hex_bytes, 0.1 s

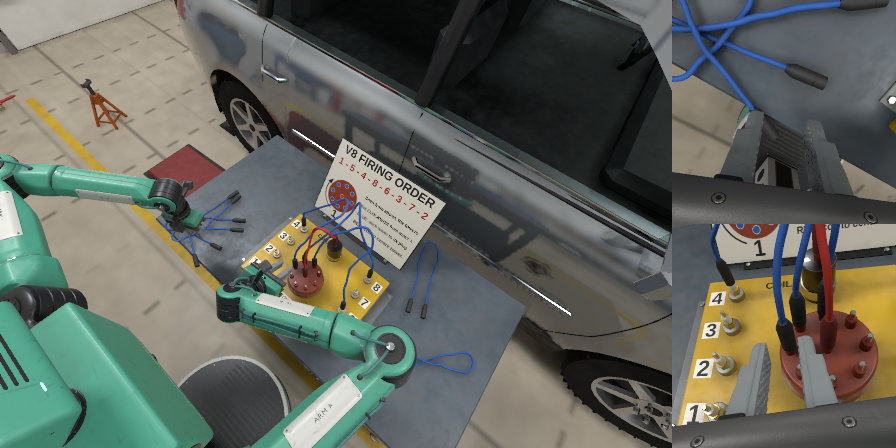R -106 830 357, 46 58 68, 83 0 -56, 22. L -418 903 507, 6 100 -1, 96 -6 -29, 32. Base. Camera 1023, 5 85 53, 100 -6 0

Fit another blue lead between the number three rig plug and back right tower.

800800800800800800CBA7AE7C084C80574D6B2B4E800800800
